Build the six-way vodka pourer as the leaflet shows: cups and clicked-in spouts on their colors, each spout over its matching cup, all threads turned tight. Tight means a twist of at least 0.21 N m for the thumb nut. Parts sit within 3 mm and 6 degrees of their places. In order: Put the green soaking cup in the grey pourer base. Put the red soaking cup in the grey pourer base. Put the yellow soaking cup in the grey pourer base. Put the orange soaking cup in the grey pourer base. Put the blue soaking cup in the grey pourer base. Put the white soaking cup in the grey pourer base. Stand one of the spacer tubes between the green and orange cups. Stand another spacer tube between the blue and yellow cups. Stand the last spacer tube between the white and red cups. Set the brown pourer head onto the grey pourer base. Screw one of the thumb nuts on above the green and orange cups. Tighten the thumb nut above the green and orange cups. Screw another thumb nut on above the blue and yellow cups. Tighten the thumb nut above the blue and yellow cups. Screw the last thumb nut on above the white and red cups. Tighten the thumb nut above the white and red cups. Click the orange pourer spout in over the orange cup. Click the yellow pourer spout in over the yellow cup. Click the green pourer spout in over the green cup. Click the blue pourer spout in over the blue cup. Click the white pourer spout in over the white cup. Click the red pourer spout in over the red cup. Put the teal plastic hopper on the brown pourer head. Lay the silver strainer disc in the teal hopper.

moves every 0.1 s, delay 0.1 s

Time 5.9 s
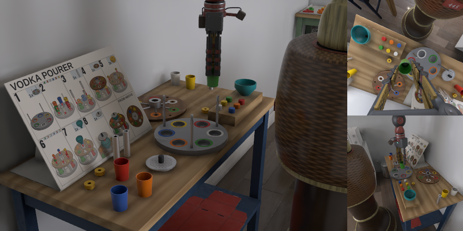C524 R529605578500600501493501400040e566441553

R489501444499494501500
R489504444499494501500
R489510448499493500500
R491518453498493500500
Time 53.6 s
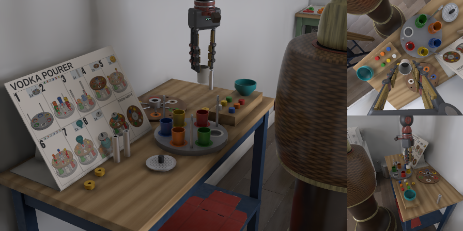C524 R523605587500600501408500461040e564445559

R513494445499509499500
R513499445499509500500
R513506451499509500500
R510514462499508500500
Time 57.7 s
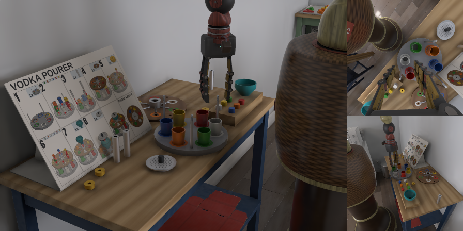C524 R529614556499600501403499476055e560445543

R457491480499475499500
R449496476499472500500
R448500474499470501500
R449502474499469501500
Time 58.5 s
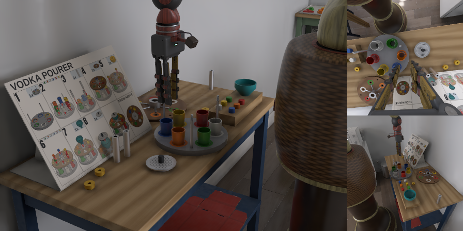C524 R490613536501600501450501414032e540454529

R450510475499469501500
R450512475499470501500
R453515477499471501500
R458516479499473501500
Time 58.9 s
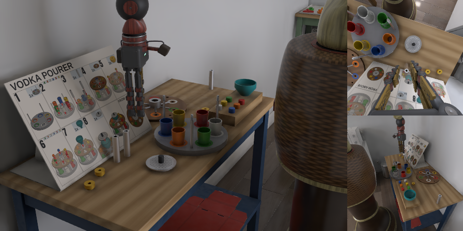C524 R471618527501600500485501401032e531462525

R472516486499480501500
R486513493500487502500
R496507498500494502500
hold
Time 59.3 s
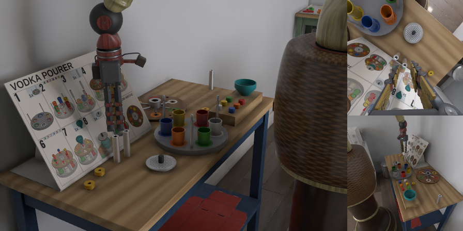C524 R457625520501600501517501401032e523473521

hold
hold
R501504502
R501510503
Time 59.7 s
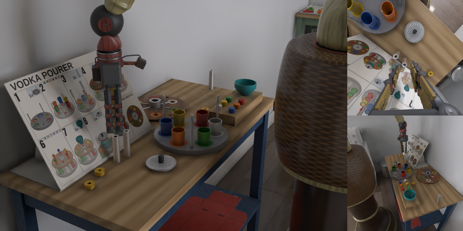C524 R457625520500600500517500401032e522473521

R502518503
R502521502500500500482
R502518501
R502511500
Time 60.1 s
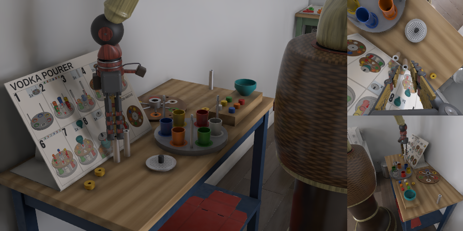C524 R457634521500600500517500401032e519479521

R502504500
hold
hold
hold
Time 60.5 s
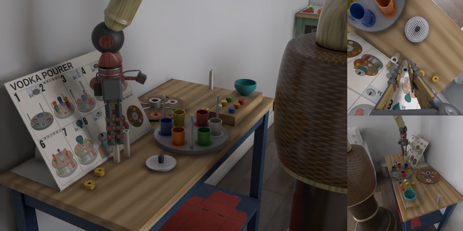C524 R458636521500600500517500401017e519480521

hold
R501498501500500500496
R501494500
R501487500
R501473500
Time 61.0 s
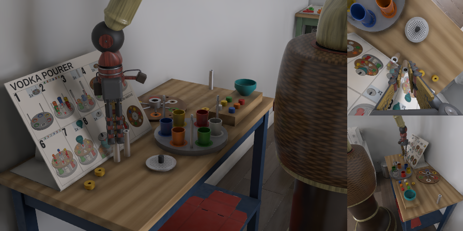C524 R457634521500600501517500401017e520479521

R502458501
R503451501
R509453502
R519460505
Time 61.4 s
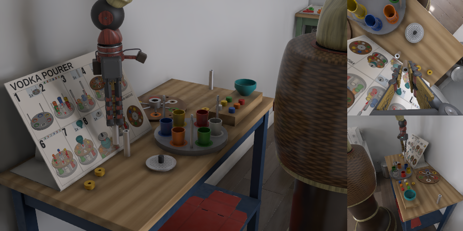C524 R459617521500600501517501401016e527466521

R533465508
R545470510
R552473511
R554477511
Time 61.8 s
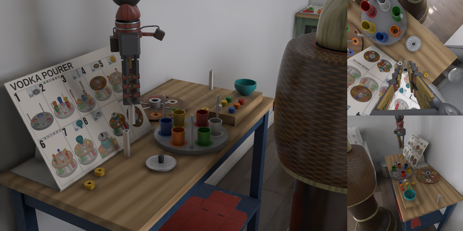C524 R472606524499600500517501401016e536455523

R554480511
R555484511
R556487512
R553493511
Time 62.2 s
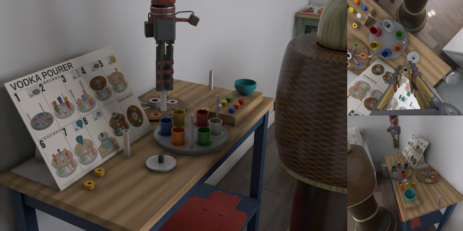C524 R497598529499600500517500401016e556441526

R546499510
R533507507
R517512504
R505511502
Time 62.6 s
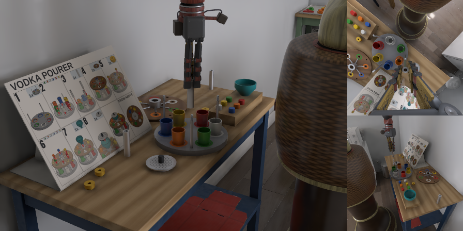C524 R511600532500600500517500401016e561439527

R501506501
hold
hold
hold
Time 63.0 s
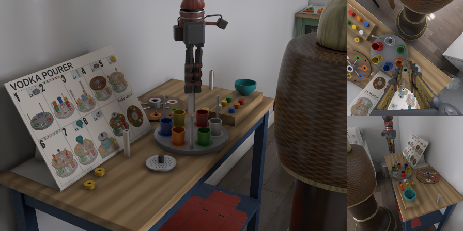C524 R511602532500600501517501401016e559440527

hold
hold
R500501500
R501503499
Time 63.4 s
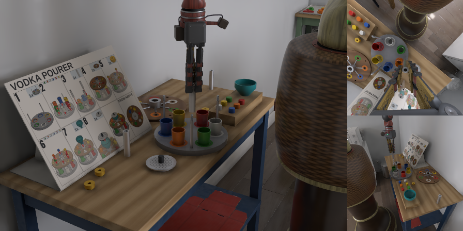C524 R511602532500600501517501401016e560440527

R501504499
R501504500
R501504501
R502503501
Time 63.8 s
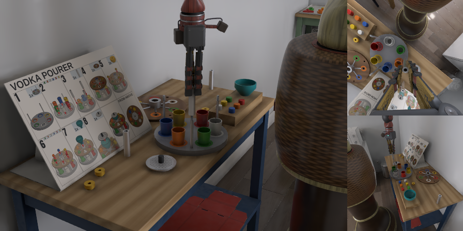C524 R511605532500600501517501401016e558441527

hold
hold
hold
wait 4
R502506500
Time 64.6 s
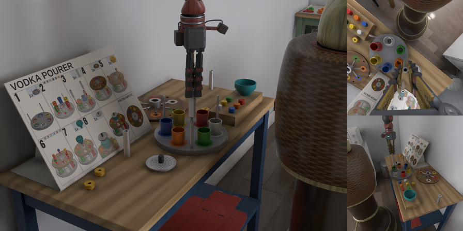C524 R511606532500600501517501401016e557442527

R502516500
R502531501
R501541501
R501544501
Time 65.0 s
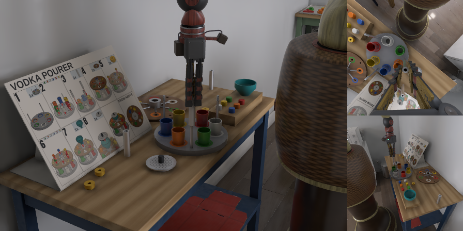C524 R511617532501600501517500401016e548451528

R502540500499500501500
R502528500
R502517500
R502507500
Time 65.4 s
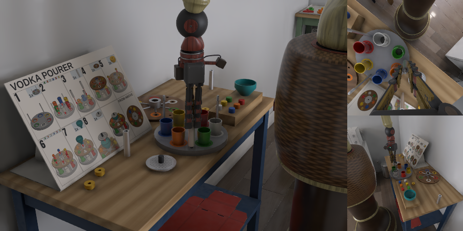C524 R511630532500600500517500401016e541460529

hold
hold
R502497500500500500515
hold
hold
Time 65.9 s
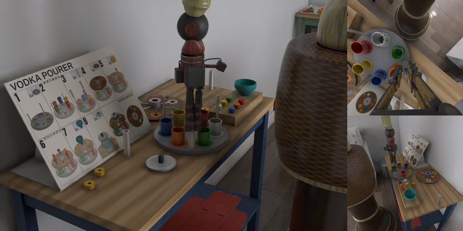C524 R511632532500600500517500401016e540461529

hold
hold
R500497501
R500491501
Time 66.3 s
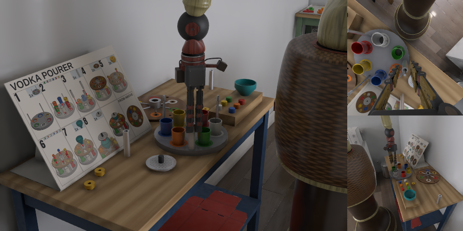C524 R511631532500600500517500401032e540461529

R501483501
R502470500
R501460500
R495461500500501500500
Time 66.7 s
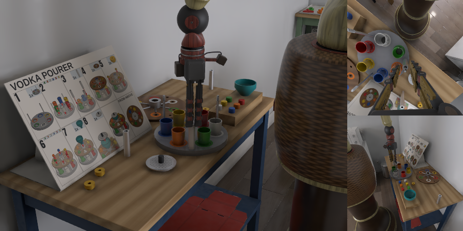C524 R511625532500600500517500401032e544456529

R488471500500502500500
R472484499500504499500
R457494498500505499500
R447501497500506500500
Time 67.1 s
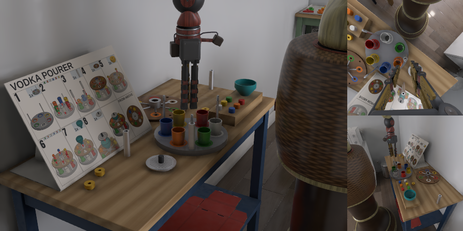C524 R506613531499600500514500401032e549449528

R446505496500506500500
R446508496500507501500
R449511497500507501500
R453516498500506501500
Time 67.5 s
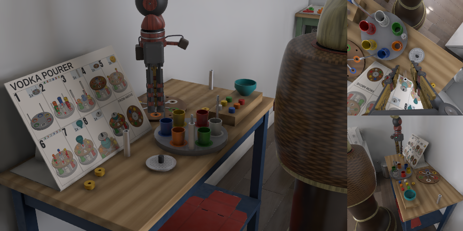C524 R480616529501600500504500400032e535459526

R459519498500505501500
R473518498500504501500
R486514499500503502500
R498507500
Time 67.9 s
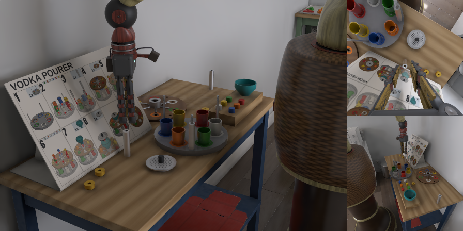C524 R465623529501600500497500400032e527468526

hold
hold
R501498501
hold
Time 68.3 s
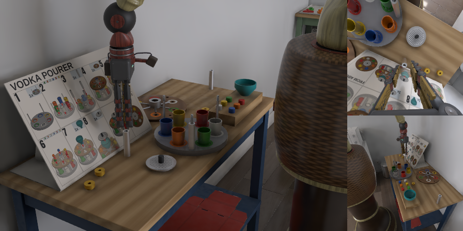C524 R464625528500600500496500400032e526470526

hold
hold
R501498500
hold
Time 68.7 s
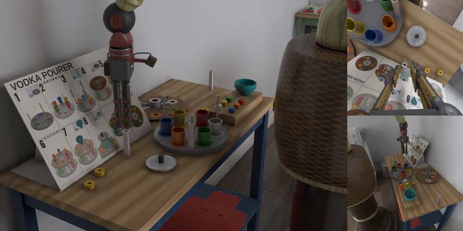C524 R464625528500600500496500400032e526470526

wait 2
R501504502
R502510503
R502518503
R501522502500500500482
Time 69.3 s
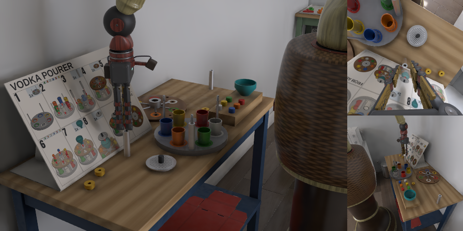C524 R464630529500600500496500400032e524473526

R501518501
R502511500
R501503500
hold
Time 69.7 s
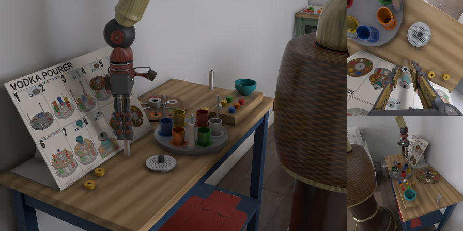C524 R464636529500600500496500400031e522478526

hold
hold
hold
hold
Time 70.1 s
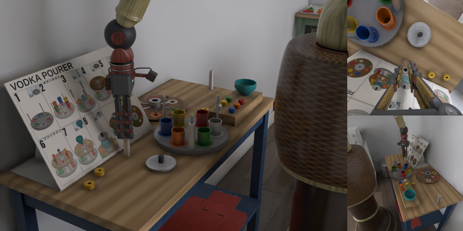C524 R464636529500600500496500400017e522478526

R501498500500500500496
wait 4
R502498501
hold
hold
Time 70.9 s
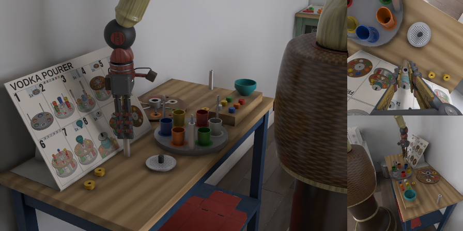C524 R464636529500600500496500400016e522478526

R502498500
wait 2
R502491501
R503483503
R507472510
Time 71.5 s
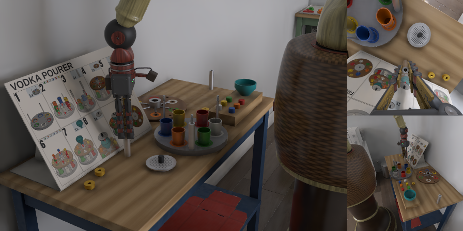C524 R464634529500600500496500400016e523475526

R514464518
R518460526
R522461531
R524464534
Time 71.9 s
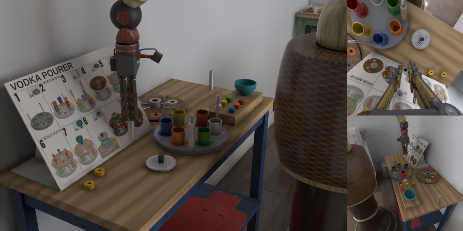C524 R470620537499600500496500400016e532463532

R524466535
R525468536
R526469537
R526471538
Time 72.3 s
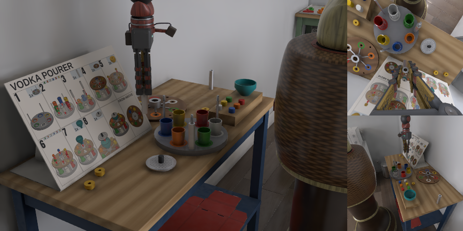C524 R478608550499600500496500400016e540454537

R526475538
R523484533
R519494526
R512505515
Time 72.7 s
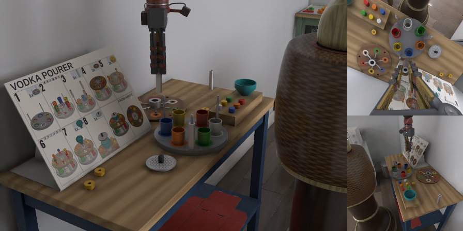C524 R488599565499600500496500400016e550447544

R505510507500500500500
R501507501
R501502500
hold
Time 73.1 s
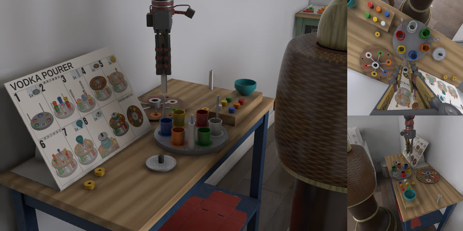C524 R490602569500600500496500400016e550448546

hold
hold
hold
R500501501
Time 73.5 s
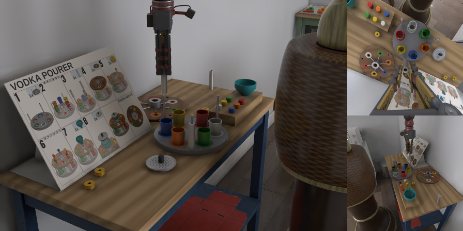C524 R491602569500600500496500400016e550448546

R500503502
R500504502
R501504502
R502504501
